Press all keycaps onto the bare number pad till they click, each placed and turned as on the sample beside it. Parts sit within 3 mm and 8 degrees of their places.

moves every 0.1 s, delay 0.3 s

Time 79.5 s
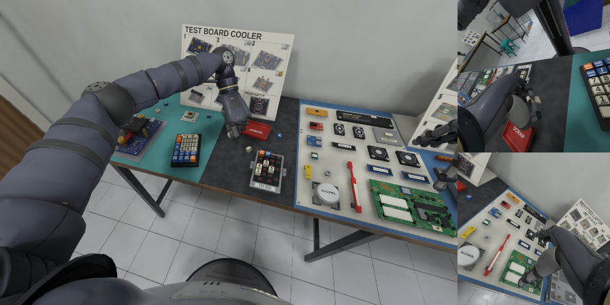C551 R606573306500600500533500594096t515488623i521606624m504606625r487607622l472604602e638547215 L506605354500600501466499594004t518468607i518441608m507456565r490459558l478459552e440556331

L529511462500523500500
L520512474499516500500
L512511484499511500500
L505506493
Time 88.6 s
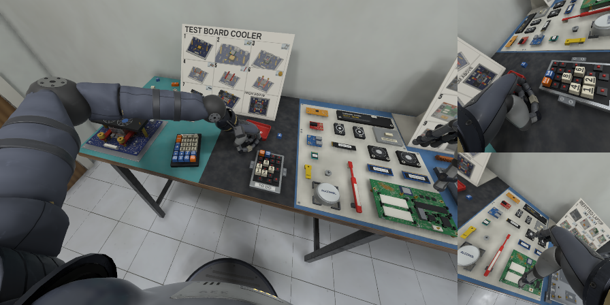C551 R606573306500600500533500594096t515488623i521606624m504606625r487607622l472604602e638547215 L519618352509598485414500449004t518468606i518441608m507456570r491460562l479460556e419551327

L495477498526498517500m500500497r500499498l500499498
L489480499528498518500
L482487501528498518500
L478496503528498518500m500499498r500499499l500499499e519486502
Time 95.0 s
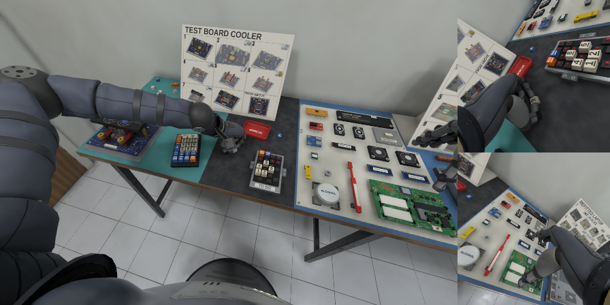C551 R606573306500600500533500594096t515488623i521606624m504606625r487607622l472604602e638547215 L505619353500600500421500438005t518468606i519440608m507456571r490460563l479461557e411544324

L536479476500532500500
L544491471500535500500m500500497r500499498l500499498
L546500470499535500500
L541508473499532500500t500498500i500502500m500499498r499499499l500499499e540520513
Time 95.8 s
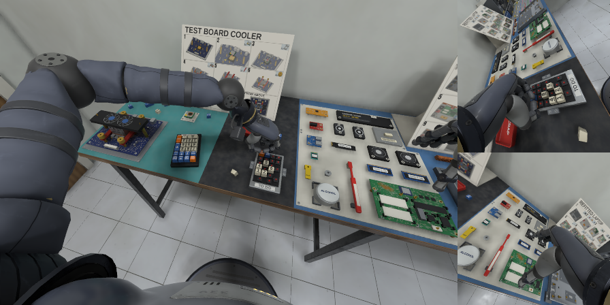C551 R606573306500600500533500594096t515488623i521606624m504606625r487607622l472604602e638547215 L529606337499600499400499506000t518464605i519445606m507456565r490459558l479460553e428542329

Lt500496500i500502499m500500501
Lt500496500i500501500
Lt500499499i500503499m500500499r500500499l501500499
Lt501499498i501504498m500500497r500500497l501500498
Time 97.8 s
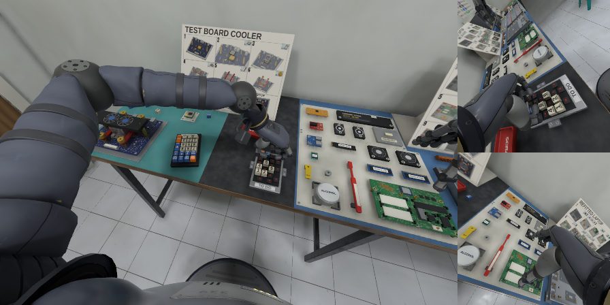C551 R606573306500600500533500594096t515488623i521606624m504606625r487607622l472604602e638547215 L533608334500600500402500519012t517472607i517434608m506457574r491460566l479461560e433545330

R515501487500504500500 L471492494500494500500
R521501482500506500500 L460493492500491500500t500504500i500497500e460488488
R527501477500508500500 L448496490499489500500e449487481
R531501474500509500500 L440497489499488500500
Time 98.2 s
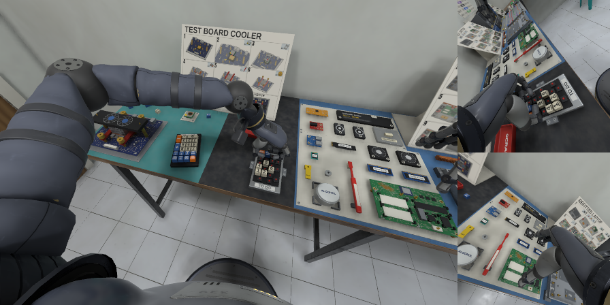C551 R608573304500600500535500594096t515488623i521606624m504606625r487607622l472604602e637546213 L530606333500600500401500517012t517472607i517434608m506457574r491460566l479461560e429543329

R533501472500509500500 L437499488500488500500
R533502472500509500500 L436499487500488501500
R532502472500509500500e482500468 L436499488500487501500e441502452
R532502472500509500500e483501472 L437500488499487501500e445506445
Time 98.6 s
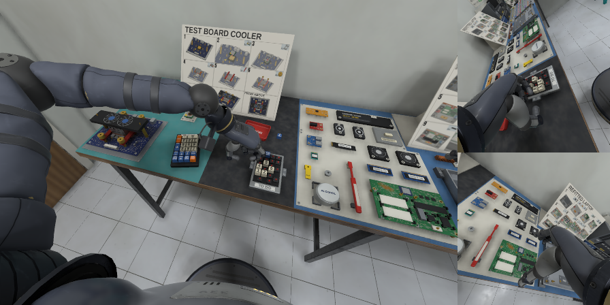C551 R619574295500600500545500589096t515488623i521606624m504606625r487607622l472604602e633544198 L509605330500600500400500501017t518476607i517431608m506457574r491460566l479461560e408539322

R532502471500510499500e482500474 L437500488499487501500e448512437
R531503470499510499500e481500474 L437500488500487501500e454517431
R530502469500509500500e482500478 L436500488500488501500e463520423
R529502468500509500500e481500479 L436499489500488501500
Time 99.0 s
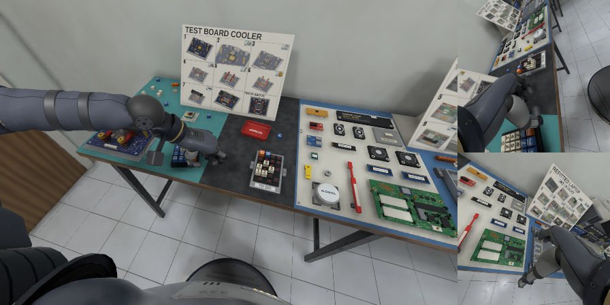C551 R633575283499600501556500583096t515488623i521606624m504606625r487607622l472604602e625544184 L482604325500600500402500482017t518476607i517431608m506457574r491460566l479461560e383541301

R529503467500509500500e481501480 L436500489499487501500
R528504467499509500500e483502483 L436500488499487501500
R526503467499510499500 L435500488499488501500
R525503466500510499500 L435499489500488501500
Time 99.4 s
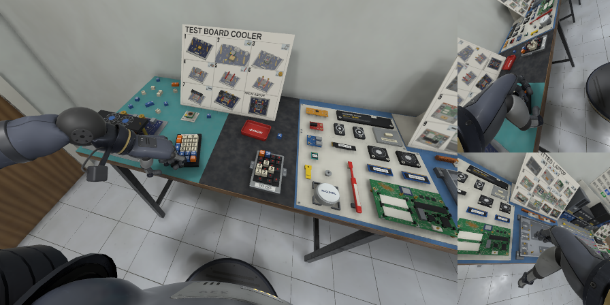C551 R646575270500600500568500574096t515488623i521606624m504606625r487607622l472604602e616544173 L455604320501600501407501464017t518476607i517431608m506457574r491460566l479461560e366549269

R524503464500509500500 L435499489500487501500
R522504463500509500500 L435500489499487501500e514516452
R521504463500509500500e483505487 L435500489499487501500e515515461
R520504462500509500500e484506489 L435500489499488501500e513509468
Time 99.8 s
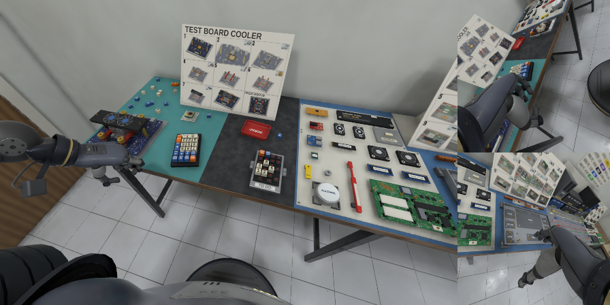C551 R658577255500600500577500563096t515488623i521606624m504606625r487607622l472604602e609544166 L428603315501600500415501447017t518476607i517431608m506457574r491460566l479461560e365560237

R519504462499510500500e485504490 L435499488500487501500e512505475
R518503463499510499500 L437499488500487500500e510505481
R516503467500508499500 L443499490500489500500
R514503472500506500500 L453499492499491501500
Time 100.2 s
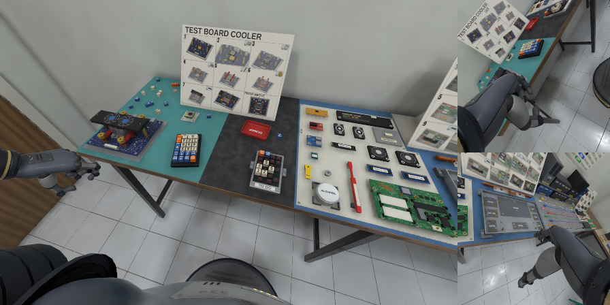C551 R667579239499600501585500552096t515488623i521606624m504606625r487607622l472604602e601546161 L400604310500600500427500431017t518476607i517431608m506457574r491460566l479461560e371566218

R510502480500505500500 L465500494499493501500
R507502487499504500500 L477500496500496501500
R504501493 L489500498500498501500
L497500500
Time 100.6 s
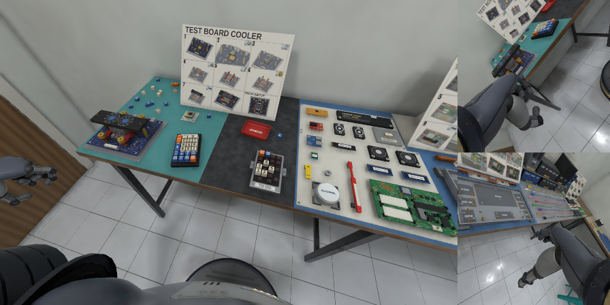C551 R674580224500600500591500542096t515488623i521606624m504606625r487607622l472604602e596547158 L376603305501600500440501420017t518476607i517431608m506457574r491460566l479461560e374567212

hold
hold
hold
L500500500
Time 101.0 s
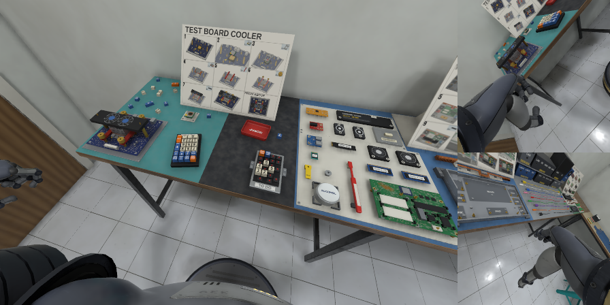C551 R676581221500600500592500538096t515488623i521606624m504606625r487607622l472604602e595546157 L370603304500600500443500418017t518476607i517431608m506457574r491460566l479461560e374566211

R500503500e500506500 L500502500e500506501
R500507500e500509500 L500506500e500510502
R500510500e500511500 L500510500e500511500
R500512501e500513500 L500513500e500512500
R500516500e500517500 L500516500e500516500
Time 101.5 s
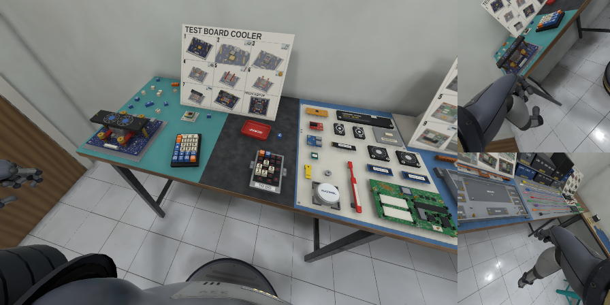C551 R676581221500600500592500538096t515488623i521606624m504606625r487607622l472604602e595547157 L370603304500600500443500418017t518476607i517431608m506457574r491460566l479461560e374567212

R500519500e499519500 L500518500e500520500
R500521500e499522500 L500522500e500522500
R500524500e499523500 L500524500e500523500
R500527500e499524499 L500527500e501523500
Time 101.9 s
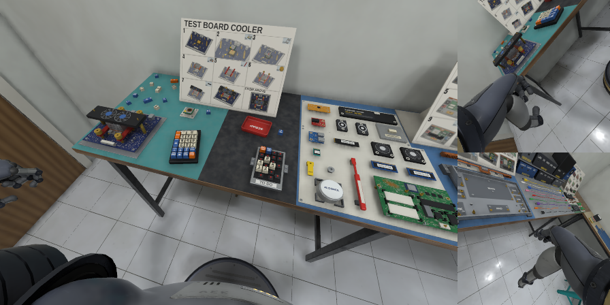C551 R676581221500600500592500538096t515488623i521606624m504606625r487607622l472604602e595547157 L370603304500600500443500418017t518476607i517431608m506457574r491460566l479461560e374567211

R500524500e499520499 L500524500e501520499
R500520500e499518500 L500520500e500518499
R500519500e500520500 L500519500e500520500
R500518500e500520500 L500518500e500520500
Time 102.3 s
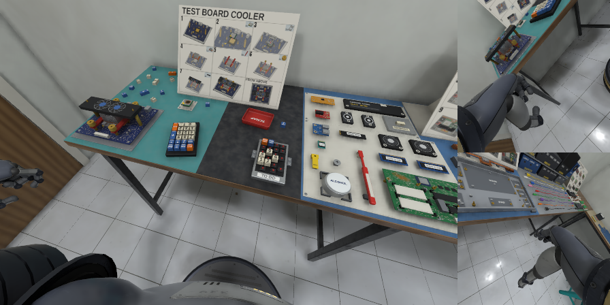C551 R675582221500600500592500538096t515488623i521606624m504606625r487607622l472604602e595548157 L370605304500600500443500418017t518476607i517431608m506457574r491460566l479461560e374567211

R500518500e500520500 L500519500e500519500
R500519500e500519500 L500519500e500519500
R500518500e500519500 L500518500e500519500
R500520500e499519500 L500520500e500519500
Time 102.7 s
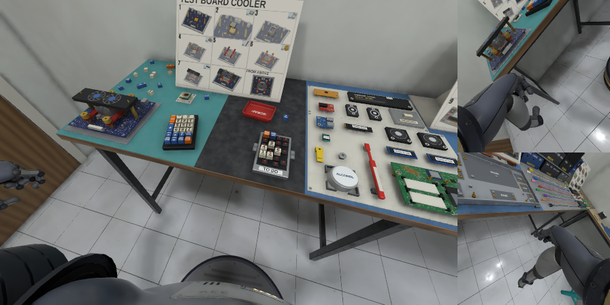C551 R675582221500600500592500538096t515488623i521606624m504606625r487607622l472604602e595548157 L370605304500600500443500418017t518476607i517431608m506457574r491460566l479461560e374567211

R500520500e499520500 L500520500e500519500
R500520500e499519500 L500519500e500519500
R500519500e500519500 L500519500e500519500
R500519500e500519500 L500519500e500520500
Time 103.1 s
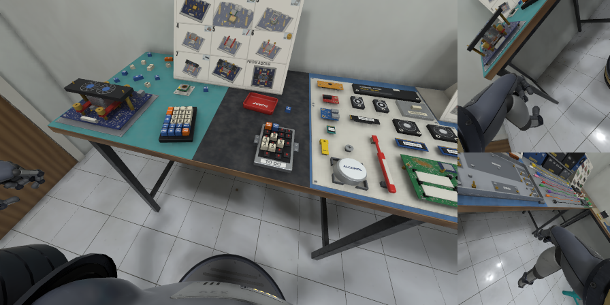C551 R675583221500600500592500538096t515488623i521606624m504606625r487607622l472604602e595549157 L370605304500600500443500418017t518476607i517431608m506457574r491460566l479461560e374568211

R500519500e500520500 L500520500e500520500
R500519500e500520500 L500520500e500520500
R500520500e500520500 L500520500e500520500
R500520500e500520500 L500519500e500520500
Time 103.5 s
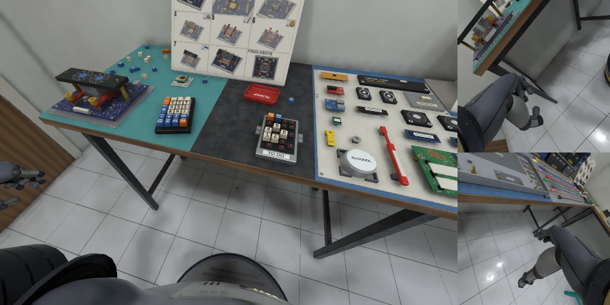C551 R675583221500600500592500538096t515488623i521606624m504606625r487607622l472604602e595548157 L370605304500600500443500418017t518476607i517431608m506457574r491460566l479461560e374567211

R500520500e500520500 L500519500e500520500
R500519500e500520500 L500519500e500520500
R500519500e500520500 L500520500e500520500
R500520500e500520500 L500520500e500520500
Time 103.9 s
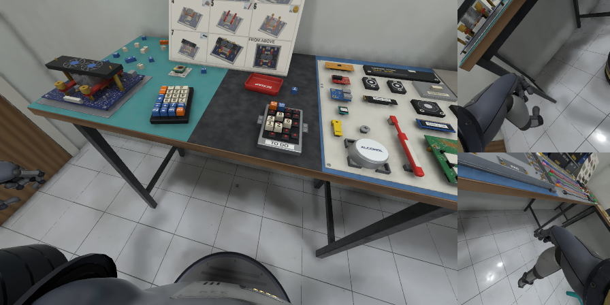C551 R675583221500600500592500538096t515488623i521606624m504606625r487607622l472604602e595548157 L370605304500600500443500418017t518476607i517431608m506457574r491460566l479461560e374567211

R500520500e500520500 L500520500e500520500
R500519500e500519500 L500519500e500520500
R500519500e500519500 L500519500e500519500
R500519500e500519500 L500518500e500519500
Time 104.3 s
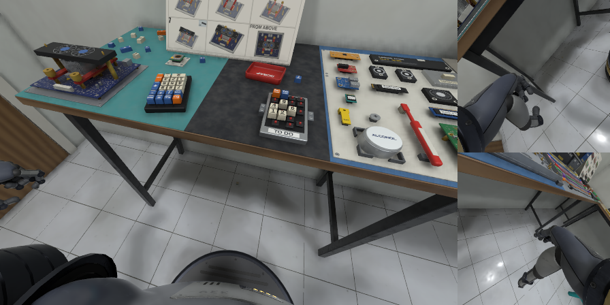C551 R675582221500600500592500538096t515488623i521606624m504606625r487607622l472604602e595548157 L370605304500600500443500418017t518476607i517431608m506457574r491460566l479461560e374567211

R500520500e500520500 L500520500e500519500
R500519500e500520500 L500520500e500519500
R500518500e500519500 L500519500e500519500
R500519500e500518500 L500518500e500519500
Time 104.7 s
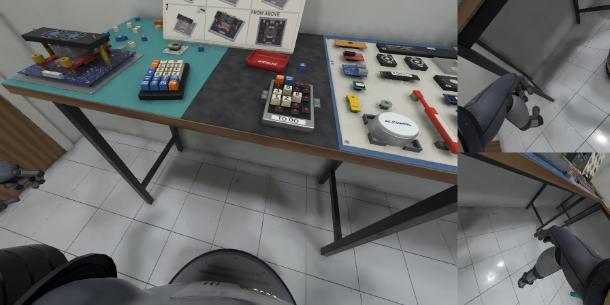C551 R675582221500600500592500538096t515488623i521606624m504606625r487607622l472604602e595548157 L370605304500600500443500418017t518476607i517431608m506457574r491460566l479461560e374567211

R500520500e500519500 L500519500e500519500
R500520500e500519500 L500519500e500519500
R500519500e500519500 L500519500e500519500
R500518500e500519500 L500518500e500519500
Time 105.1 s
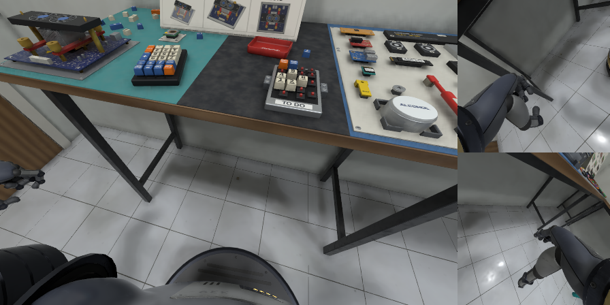C551 R675582221500600500592500538096t515488623i521606624m504606625r487607622l472604602e595548157 L370605304500600500443500418017t518476607i517431608m506457574r491460566l479461560e374567211

R500518500e500519500 L500519500e500519500
R500518500e500519500 L500518500e500519500
R500518500e500519500 L500519500e500519500
R500519501e500519500 L500519500e500519500
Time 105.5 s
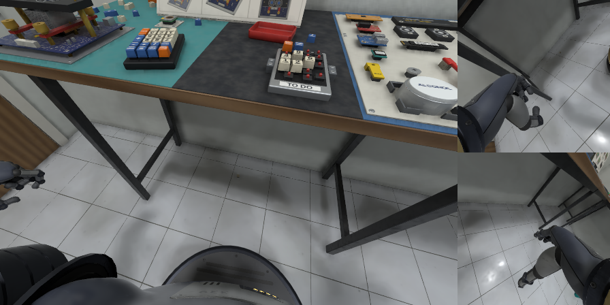C551 R675583220500600500592500538096t515488623i521606624m504606625r487607622l472604602e595548157 L370605304500600500443500418017t518476607i517431608m506457574r491460566l479461560e374567211

R500519501e500519500 L500519500e500519500
R500517500e500518500 L500517500e500519500
R500514500e500517500 L500514500e499518501
R500511500e500515500 L500511500e499515501
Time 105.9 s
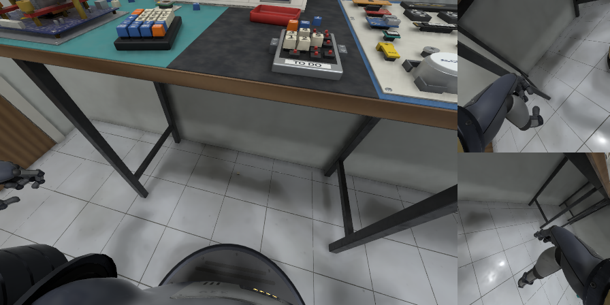C551 R675582221500600500592500538096t515488623i521606624m504606625r487607622l472604602e595548157 L370605304500600500443500418017t518476607i517431608m506457574r491460566l479461560e374567211

R500508500e500510500 L500508500e500511500
R500505500 L500504500
R500502500
hold
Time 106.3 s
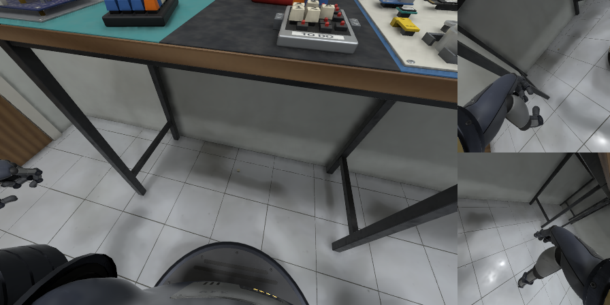C551 R675580221500600500592500538096t515488623i521606624m504606625r487607622l472604602e595547157 L370603304500600500443500418017t518476607i517431608m506457574r491460566l479461560e374567211

hold
hold
R500504500e500504500 L500503500e500503500
R500509500e500510500 L500509500e500509500
R500515500e500516500 L500515500e500515500
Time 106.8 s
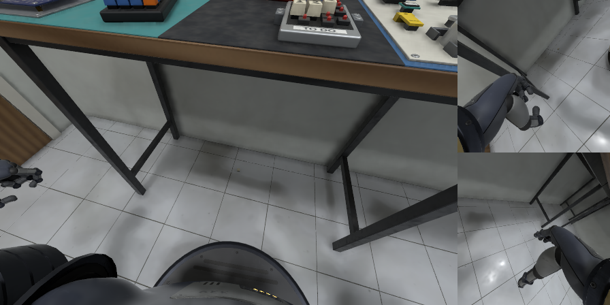C551 R675581221500600500592500538096t515488623i521606624m504606625r487607622l472604602e595547157 L370603304500600500443500418017t518476607i517431608m506457574r491460566l479461560e374567211

R500520500e499519500 L500520500e500519500
R500525500e499522499 L500525500e500521500
R500525500e499522499 L500525500e500522500
R500523500e499522500 L500524500e500522500
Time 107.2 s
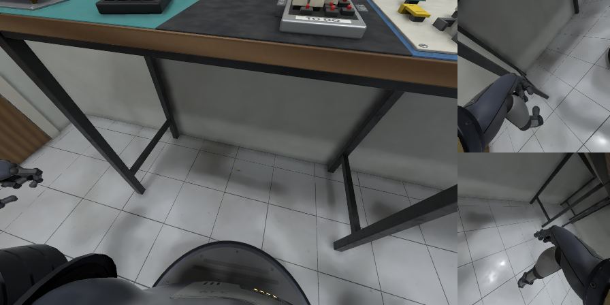C551 R675581221500600500592500538096t515488623i521606624m504606625r487607622l472604602e595547157 L370603304500600500443500418017t518476607i517431608m506457574r491460566l479461560e374567211

R500523500e499523500 L500524500e500522500
R500522500e500523500 L500523500e500522500
R500521500e500522500 L500521500e500522500
R500522500e500522500 L500522500e500522500
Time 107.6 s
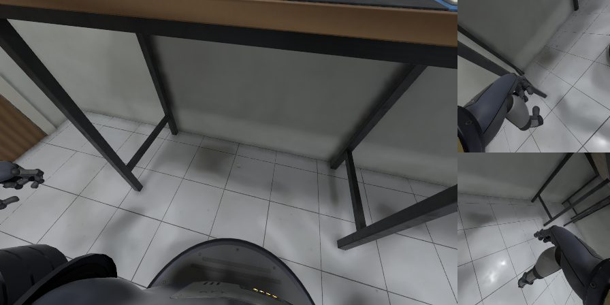C551 R675582221500600500592500538096t515488623i521606624m504606625r487607622l472604602e595547157 L370605304500600500443500418017t518476607i517431608m506457574r491460566l479461560e374567211

R500522500e500522500 L500522500e500522500
R500522500e500522500 L500522500e500522500
R500521500e500522500 L500521500e500522500
R500522500e500522500 L500521500e500522500
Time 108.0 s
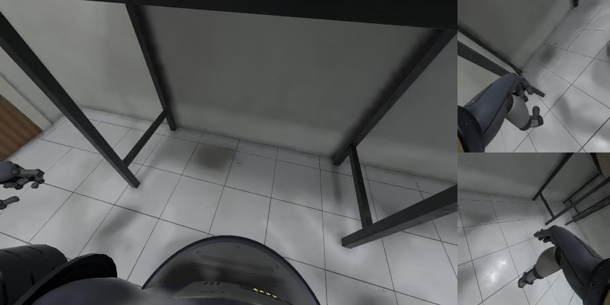C551 R675582221500600500592500538096t515488623i521606624m504606625r487607622l472604602e595547157 L370605304500600500443500418017t518476607i517431608m506457574r491460566l479461560e374567211

R500522500e500522500 L500521500e500522500
R500520500e500521500 L500520500e500522501
R500515500e500519500 L500515500e500520501
R500508500e500512500 L500509500e499513501
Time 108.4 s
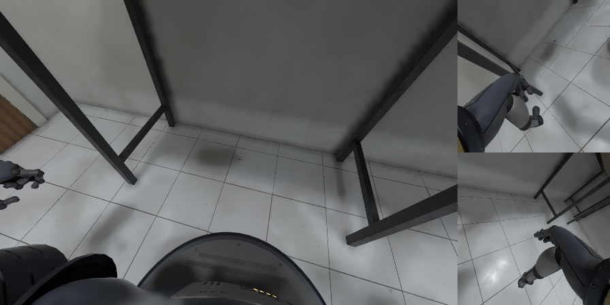C551 R675582221500600500592500538096t515488623i521606624m504606625r487607622l472604602e595547157 L370605304500600500443500418017t518476607i517431608m506457574r491460566l479461560e374567211

hold
hold
hold
hold
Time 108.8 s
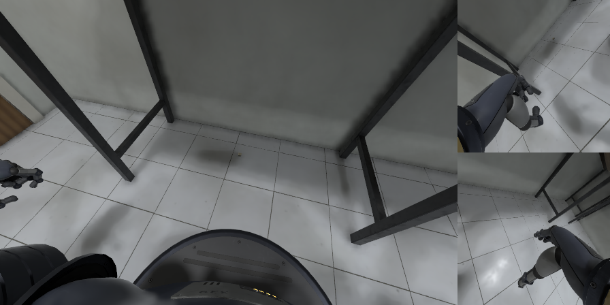C551 R675581221500600500592500538096t515488623i521606624m504606625r487607622l472604602e595547157 L370603304500600500443500418017t518476607i517431608m506457574r491460566l479461560e374567211

hold
L506504504500499500500
L514508508500498500500
L523513513500497500500
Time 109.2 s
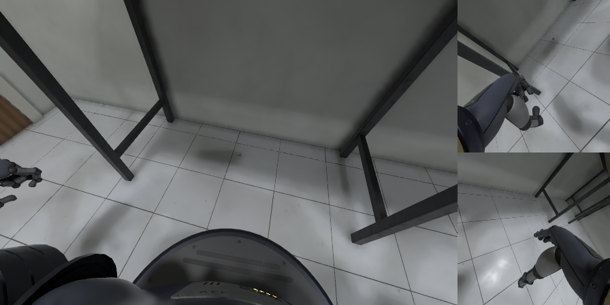C551 R675580221500600500592500538096t515488623i521606624m504606625r487607622l472604602e595547157 L370603304500600500443500418017t518476607i517431608m506457574r491460566l479461560e374567211

L531518517500496500500
L539524522500495500500e495500510
L546527525501494499500e493500516
L548528527500493498500e489497524
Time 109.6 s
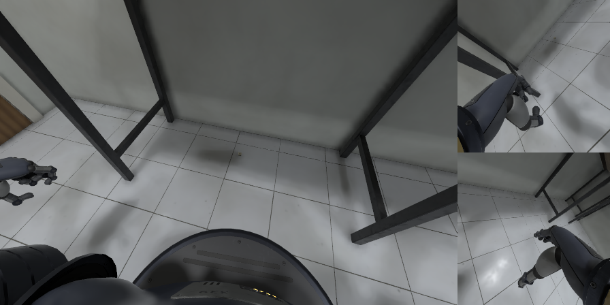C551 R675580221500600500592500538096t515488623i521606624m504606625r487607622l472604602e595547157 L377607308500600499446499416017t518476607i517431608m506457574r491460566l479461560e374566212

L548528527499493497500e486494532
L548528528499494496500e485492541
L547528528499494495500e485482554
L546528529498493495500e486471567
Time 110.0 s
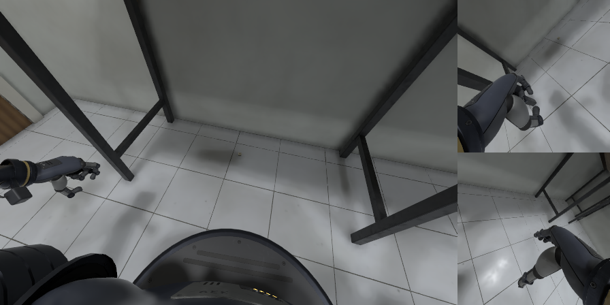C551 R675580221500600500592500538096t515488623i521606624m504606625r487607622l472604602e595547157 L397619319502600499454499411017t518476607i517431608m506457574r491460566l479461560e370565220

L546529529498493495500e492470577
L547529529498493494500e502479581
L547529530499493493500e512490578
Re500501499 L546529531499493494500e518503573
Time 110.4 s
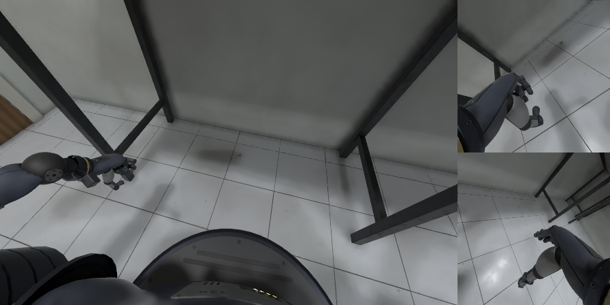C551 R675581221500600500592500538096t515488623i521606624m504606625r487607622l472604602e595547157 L417631331509600496463499407017t518476607i517431608m506457574r491460566l479461560e364558243

L546529531499493494500e524513565
L545529532499493494500e528521557
L544528533499493494500
L543529534499493494500
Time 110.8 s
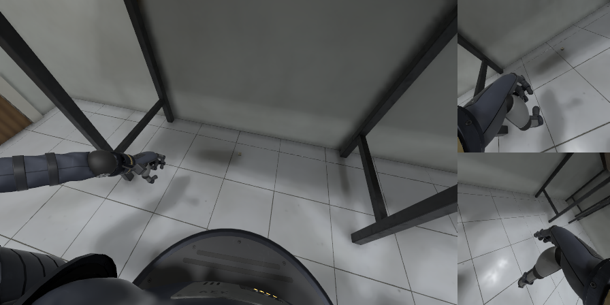C551 R675580221500600500592500538096t515488623i521606624m504606625r487607622l472604602e595546157 L438643343518598494472500404017t518476607i517431608m506457574r491460566l479461560e368552276

L542529535500493494500
L541530536500492494500
L540531536500492494500
L539533535500493495500
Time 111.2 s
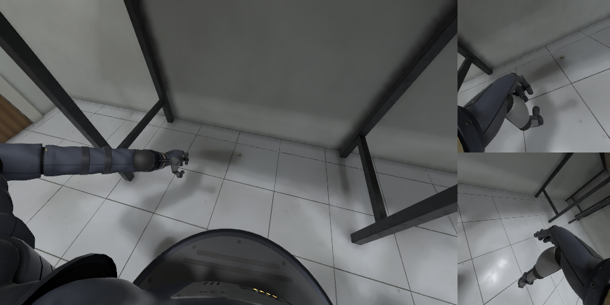C551 R675581221500600500592500538096t515488623i521606624m504606625r487607622l472604602e595546157 L457656357527596494481499402017t518476607i517431608m506457574r491460566l479461560e381563298

L537534534500493496500e546532519
L530533529500493497500e544529514
L523530524501494499500e540526509
L514524518501495500500e530521504
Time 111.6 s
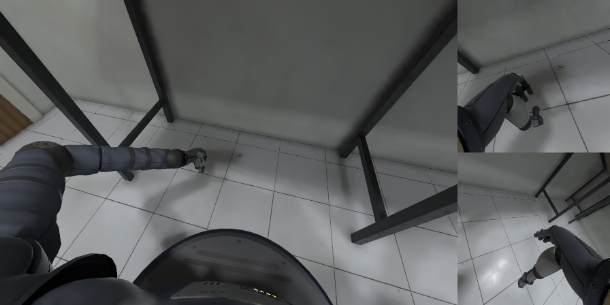C551 R675580221500600500592500538096t515488623i521606624m504606625r487607622l472604602e595546157 L476670371536593496490499401017t518476607i517431608m506457574r491460566l479461560e399578310

L508516512
L502508507501498501500
hold
L500500501
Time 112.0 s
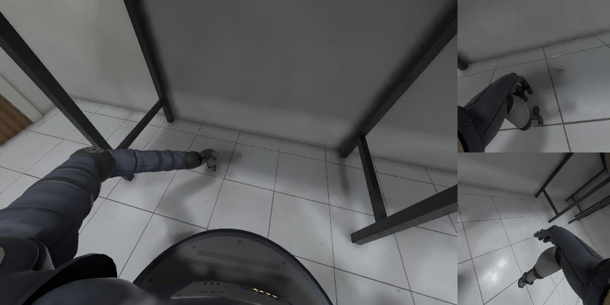C551 R675580221500600500592500538096t515488623i521606624m504606625r487607622l472604602e595546157 L485682380538592498497500400017t518476607i517431608m506457574r491460566l479461560e416589315

hold
B501500499
B510500493
B525500482
R501501501500500500500 L500501500 B539499471
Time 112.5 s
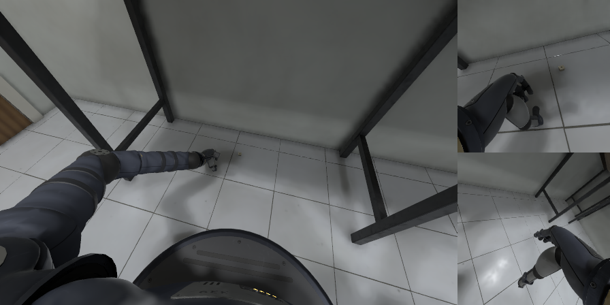C551 R675580221500600500592500538096t515488623i521606624m504606625r487607622l472604602e595546157 L486683381538593500498500400017t518476607i517431608m506457574r491460566l479461560e418591315

R500500500 L501501500 B546499465
R500500499 B545499467
B535499475
B518500486
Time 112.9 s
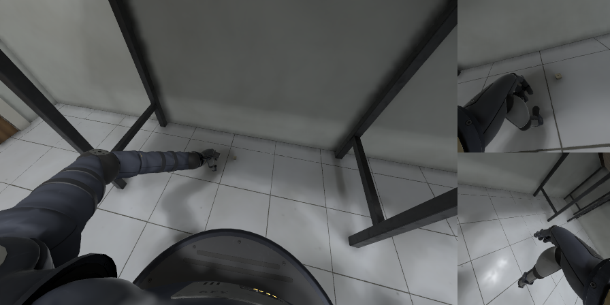C551 R675580221500600500592500538096t515488623i521606624m504606625r487607622l472604602e595546157 L486683381538593500498500400017t518476607i517431608m506457574r491460566l479461560e418591315

R500500500 L499499500
L498499500
hold
hold
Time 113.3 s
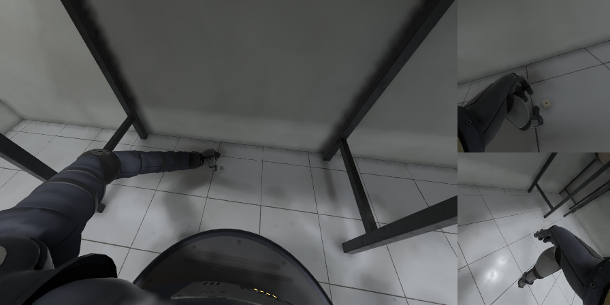C551 R675580220500600500592500538096t515488623i521606624m504606625r487607622l472604602e595546157 L486683381537593499498500400017t518476607i517431608m506457574r491460566l479461560e419591315

hold
L506504499
L512509498500499500500
L515514497
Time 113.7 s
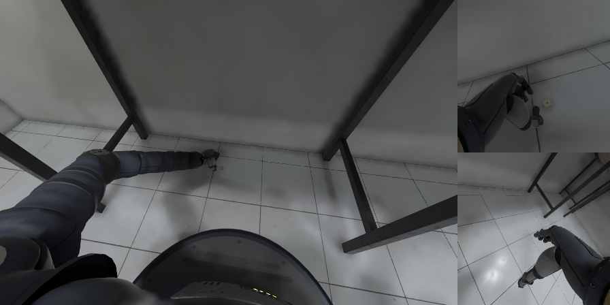C551 R675580221500600500592500538096t515488623i521606624m504606625r487607622l472604602e595546157 L485683381537593500498500400017t518476607i517431608m506457574r491460566l479461560e418591315

L514516497
L510515498
L506512499t500495499i500504500
L502508500i500505500
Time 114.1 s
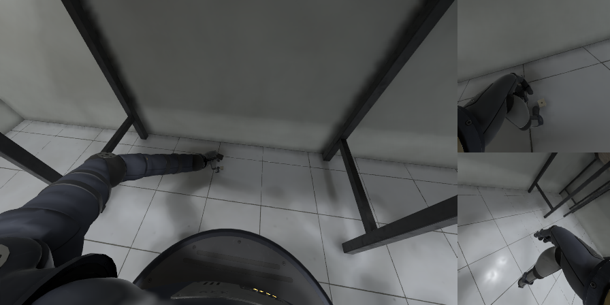C551 R675580221500600500592500538096t515488623i521606624m504606625r487607622l472604602e595546157 L489686381537593500499500400017t518476607i517431608m506457574r491460566l479461560e423594314

L501505500t500495500i500505500
Li501505500
Li501505500
Lt500499500i501505500
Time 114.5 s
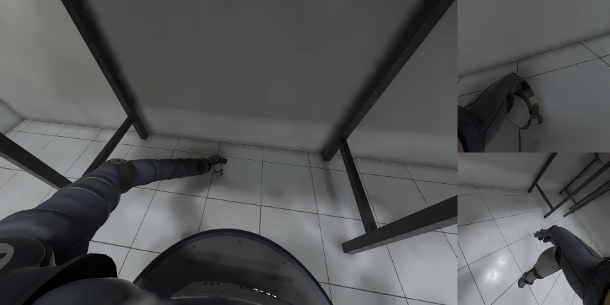C551 R675580221500600500592500538096t515488623i521606624m504606625r487607622l472604602e595546157 L492692380537593500499500400012t518472606i517434608m506457574r491460566l479461560e428598313

Lt500497500i500505500
Lt500500499i500501499
Lt500498498i500502498m500500499r500500499l500500499
Lt501496497i501504497m500500497r500500497l500500497
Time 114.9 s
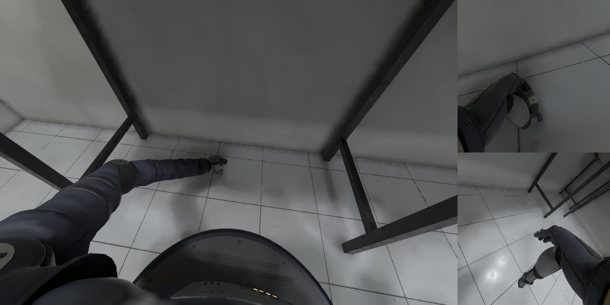C551 R675580221500600500592500538096t515488623i521606624m504606625r487607622l472604602e595546157 L493692380537593500499500400007t517470607i518439608m506457574r491460566l479461560e428599313

Ll501500497
Lt500496499i501505498m500500497r500500497
Lm500500497r500500497l501499498
Lm500500497l500500498
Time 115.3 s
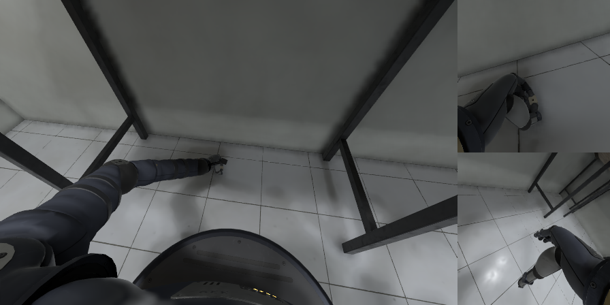C551 R675580221500600500592500538096t515488623i521606624m504606625r487607622l472604602e595546157 L493692380537593500499500400005t518468605i518440607m506457572r491460564l479461558e428599313

L499496500m500500497r499500497l500500498
L498492499m500500497r499500497l500500498
L497486499
L495480497m500500497r500499498l500499498
